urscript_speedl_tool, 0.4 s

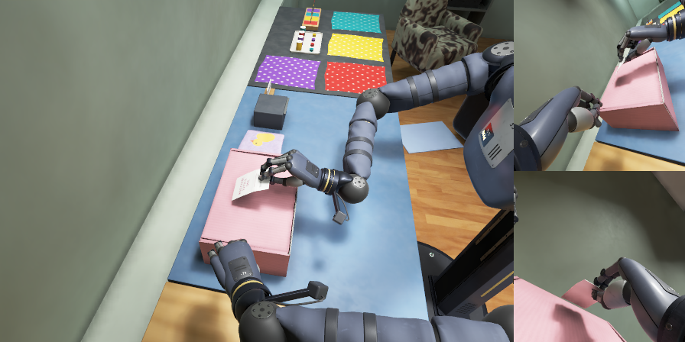R 16 598 534, -89 42 18, -40 -91 10, 0, tips 16 39 124, 23 50 124, 6 51 123, -10 42 56, -22 41 51. L -40 614 307, -14 92 37, 33 40 -85, 0, tips 19 -71 110, 21 -84 129, 5 -42 121, -13 -71 122, -28 -73 109. Base. Camera 1588, 0 73 68, 100 1 0

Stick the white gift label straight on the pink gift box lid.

speedl(in_tool([-0.005, -0.020, 0.010, -0.02, -0.05, 0.06]), a=5) # right
rq_move(254) # right
set_thumb([0.000, 0.000, 0.000]) # right
set_index([0.000, 0.000, 0.000]) # right
set_middle([0.000, 0.000, 0.000]) # right
set_ring([0.000, 0.000, 0.000]) # right
set_little([0.000, 0.000, 0.000]) # right
speedl(in_tool([0.000, 0.000, 0.000, 0.00, 0.00, 0.00]), a=5) # left
rq_move(211) # left
set_thumb([-0.008, 0.073, 0.039]) # left
set_index([0.000, -0.040, -0.009]) # left
set_middle([-0.003, -0.025, 0.014]) # left
set_ring([0.000, 0.018, 0.000]) # left
set_little([0.000, 0.017, -0.001]) # left
set_base([0.000, 0.000, 0.000])
